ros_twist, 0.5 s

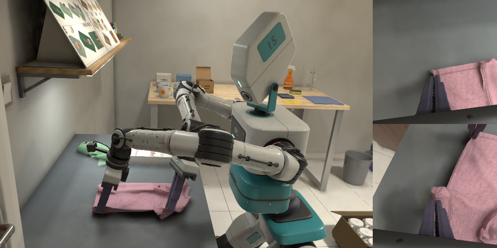R 392 198 46, 27 19 -95, 23 -96 -13, 4. L 614 173 30, 31 -5 -95, 1 -100 6, 3. Base. Camera 451 1064 632, -10 -94 -33, -99 9 5

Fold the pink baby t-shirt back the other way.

right_twist: {linear: {x: -0.004, y: -0.072, z: 0.059}, angular: {x: 0.17, y: 0.06, z: -0.33}}
right_gripper: {position: 0.004}
left_twist: {linear: {x: -0.002, y: -0.042, z: 0.033}, angular: {x: 0.09, y: -0.01, z: 0.00}}
left_gripper: {position: 0.003}
cmd_vel: {linear: {x: 0.000, y: 0.000}, angular: {z: 0.000}}
